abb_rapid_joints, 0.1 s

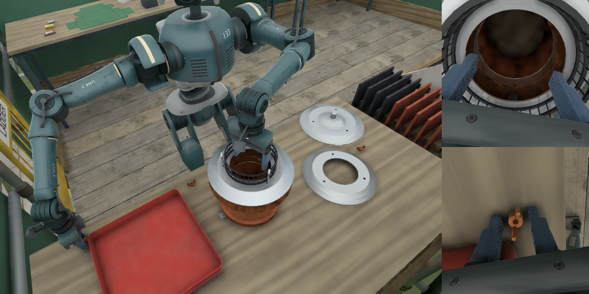R joints 80 89 -117 69 -75 56 -115, 289 -661 12, 0 0 -100, -100 0 0, 32. L joints 101 -6 -97 64 -77 87 -1, 476 -100 235, 1 -1 -100, -94 -34 0, 88. Torso joints 383. Base. Camera 871 -412 829, -60 33 -73, 54 84 -7
T_ROB_R: MoveAbsJ [80.4,89.4,-117.4,69.2,-74.8,55.7,-115.1], vmax, fine, tool0;
T_ROB_R: g_MoveTo 31.9;
T_ROB_L: MoveAbsJ [100.6,-6.3,-96.9,64.1,-77.3,86.9,-0.8], vmax, fine, tool0;
T_ROB_L: g_MoveTo 87.7;
Set_torso [383.2];
Set_base [0.0,0.0,0.0];

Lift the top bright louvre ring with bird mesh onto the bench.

T_ROB_L: MoveAbsJ [98.2,-6.3,-98.4,64.8,-78.8,84.5,-0.4], vmax, fine, tool0;
